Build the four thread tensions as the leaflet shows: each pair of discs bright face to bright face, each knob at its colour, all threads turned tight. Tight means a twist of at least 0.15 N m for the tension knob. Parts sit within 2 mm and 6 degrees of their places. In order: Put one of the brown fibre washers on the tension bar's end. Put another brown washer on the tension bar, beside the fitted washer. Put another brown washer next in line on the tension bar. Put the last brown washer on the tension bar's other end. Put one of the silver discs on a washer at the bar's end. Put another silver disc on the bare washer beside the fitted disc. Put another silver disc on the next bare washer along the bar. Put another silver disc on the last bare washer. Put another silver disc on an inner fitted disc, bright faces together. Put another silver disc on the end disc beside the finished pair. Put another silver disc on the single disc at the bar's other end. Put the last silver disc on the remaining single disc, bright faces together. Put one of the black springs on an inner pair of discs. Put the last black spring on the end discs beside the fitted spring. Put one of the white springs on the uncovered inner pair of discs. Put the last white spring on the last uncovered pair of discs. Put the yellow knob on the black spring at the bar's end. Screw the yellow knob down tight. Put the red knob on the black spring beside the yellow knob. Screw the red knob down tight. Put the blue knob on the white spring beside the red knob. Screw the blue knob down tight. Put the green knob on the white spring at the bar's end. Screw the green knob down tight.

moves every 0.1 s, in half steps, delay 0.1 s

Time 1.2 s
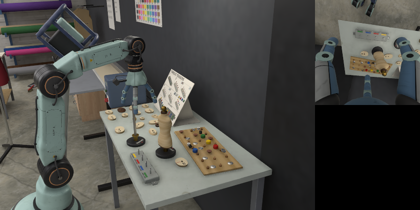C521 R474607545500600500504500600142t500418647i571541647m429541647e404565500

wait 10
R500496500
R500488500e499488502
R500476500e496474502
R500464500e496462502
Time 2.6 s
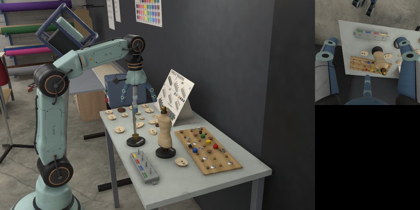C521 R474602545500600500504500600142t500418647i571541647m429541647e404563501

R500456500e498460503
R500448500e500460504
R500448500e500460504
R500456500e501460503
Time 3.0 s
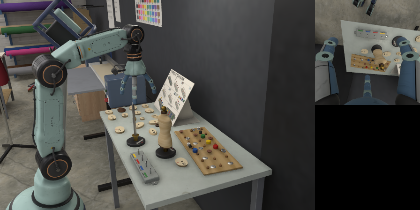C521 R474592545500600501504499600142t500418647i571541647m429541647e404554501

R503460499e499460502
R503458499e499460502
R500456500e499460502
R500460500e497458501
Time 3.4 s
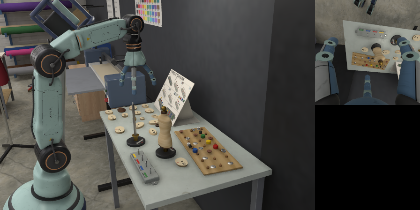C521 R474583545500600500504500600142t500418647i571541647m429541647e404545502

R500460500e497456501
R502454501e497454501
R502456501e497454501
R500458500501500498500e496452500
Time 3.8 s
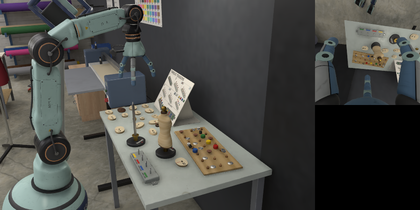C521 R475574545500600501504499600142t500418647i571541647m429541647e404535502

R500460500e496452500
R501460498e497452501
R501460498e498452503
R500468500e496454502
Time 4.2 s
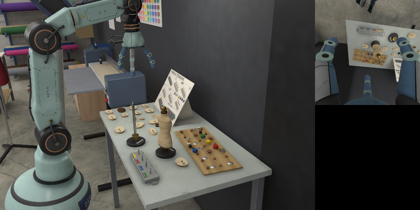C521 R475565545501600501504499600142t500418647i571541647m429541647e403525502

R499480502499500502500e496460502
Re499476502
hold
hold
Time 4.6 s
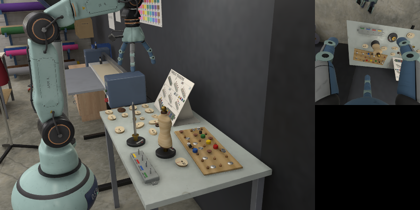C521 R475563545500600500504500600142t500418647i571541647m429541647e402519503

hold
hold
hold
B500501501
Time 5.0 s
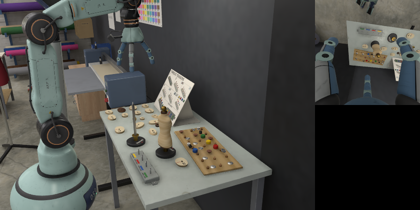C521 R475563545500600500504500600142t500418647i571541647m429541647e402520503

B501504503
B501508506
B501512509
B502516511
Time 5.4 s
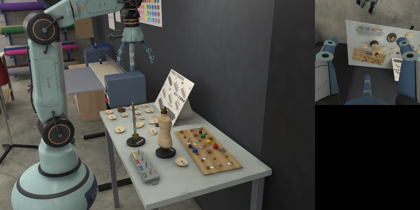C521 R474563549500600500502500600142t500418647i571541647m429541647e402520506

B502520514
B502523517
B502526520
B503529521
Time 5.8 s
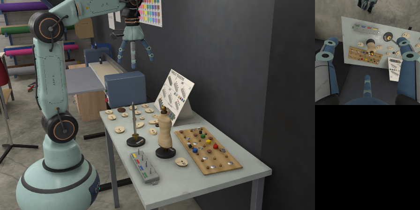C521 R473563563500600500497500600142t500418647i571541647m429541647e404520515

B503531523
B503534525
B503536527
B504536527
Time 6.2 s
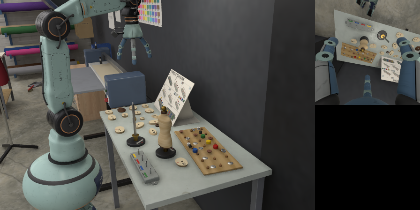C521 R470563585500600500489500599142t500418647i571541647m429541647e405520530

B504537528
B503538528
B503538528
B503539528
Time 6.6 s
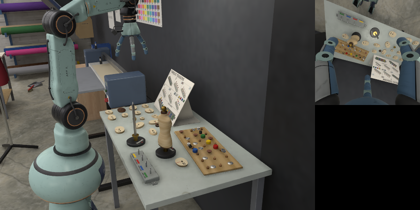C521 R464563607500600500480500598142t500418647i571541647m429541647e404520547

B503538528
B503536527
B504535526
B504532524
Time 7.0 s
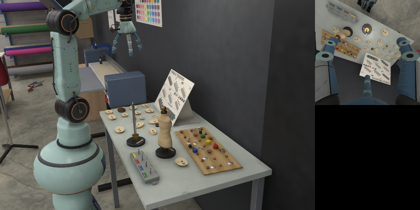C521 R458563626500600500473500596142t500418647i571541647m429541647e403520563

B503531523
B502528521
B502525519
B502522516
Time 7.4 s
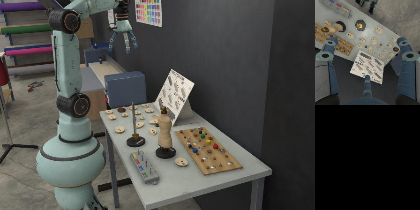C521 R451563644500600500467500594142t500418647i571541647m429541647e400520576

B502518513
B502515511
B501511508
B501507505
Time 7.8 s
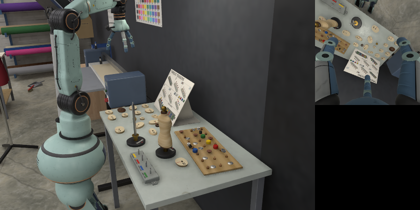C521 R448563651500600500464500593142t500418647i571541647m429541647e399520583

hold
hold
hold
hold
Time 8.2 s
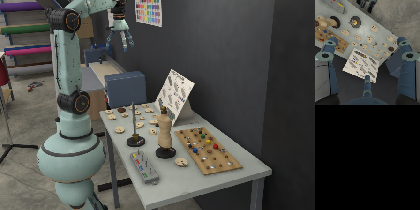C521 R448563651500600500464500593142t500418647i571541647m429541647e399520583

hold
hold
hold
R515500497500510500500t500503500i497498500m503498500
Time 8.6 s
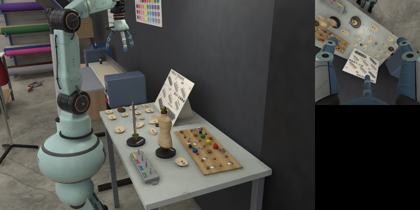C521 R448563651500600500464500593142t500418647i571541647m429541647e399520583

R532500495500518500500t500512500i490494500m510494500
R545502493500524500500i490494500m510494500
R552504493500530500500t500510499i491495499m509495499
R552506493500532500500t500506500i491495500m509495500
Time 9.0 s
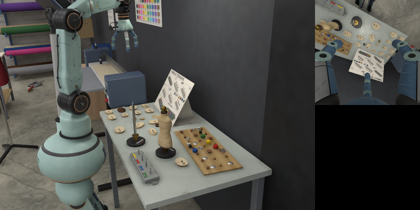C521 R458563650500600501484499599119t500432647i558534647m442534647e401520587

R552508493498530499500t500505500i490495500m510495500
R554510494498530499500t500505500i490494500m510494500
R554514494500530500500t500507500i490494500m510494500
R553518491501530498500t500508500i490494500m510494500
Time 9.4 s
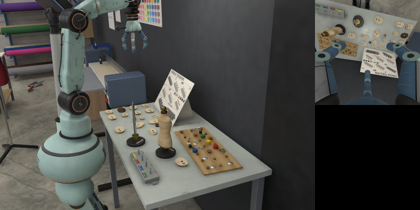C521 R468565649499600500504500600099t500438647i548528647m452528647e407521592

R553520491499532497500t500508500i490494499m510494499
R552522493498532499500t500508500i490494495m510494495
R552524493500530500500t500509500i490494491m510494491
R551528492501528498500t500509500i488493488m512493488
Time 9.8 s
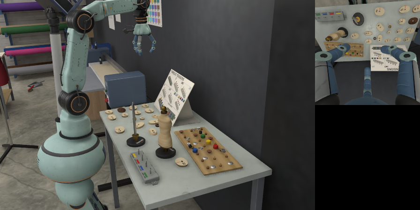C521 R480570647499600500527500596071t500449647i534520642m466520642e413523596

R548530493499528497500t500511496i490494491m510494491
R548532493498528499500t500512491i491495495m509495495
R548536493500528500500t500512488i498499498m502499498
R548540493501526498500t500512490i497498499m503498499
